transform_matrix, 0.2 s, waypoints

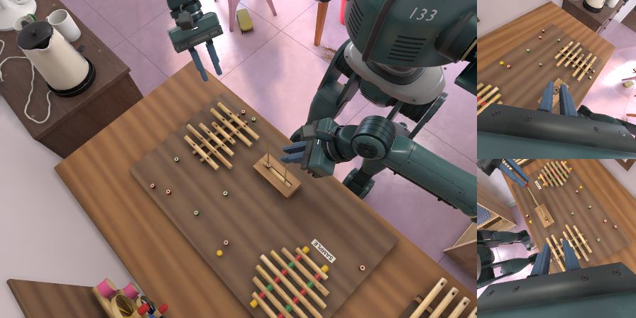R 428 -235 1114, 18 55 -82, 95 -31 0, 25. L 435 22 1050, 34 -61 -72, -87 -49 0, 13. Base. Camera 679 217 1721, -21 -36 -91, -72 68 -10
right matrix: 0.257 0.950 0.179 0.428 0.775 -0.313 0.549 -0.235 0.577 -0.002 -0.817 1.114; gripper: 0.025
left matrix: 0.351 -0.873 0.340 0.435 -0.624 -0.489 -0.610 0.022 0.699 0.002 -0.716 1.050; gripper: 0.013
base: 0.000 0.000 0.000

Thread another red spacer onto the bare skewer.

left matrix: 0.351 -0.872 0.340 0.435 -0.623 -0.489 -0.610 0.022 0.699 0.003 -0.716 1.046; gripper: 0.000
